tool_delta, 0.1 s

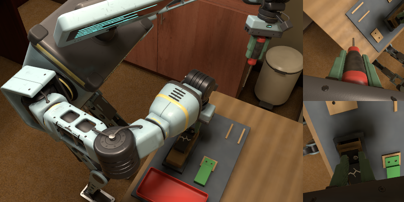R 132 885 619, 1 100 1, 88 0 -48, 20. L 335 732 801, -17 94 -30, -98 -20 -8, 29. Base. Camera 1821, 0 77 64, 100 0 0

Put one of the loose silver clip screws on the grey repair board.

R498501505 L500500500500500500471 B500500500
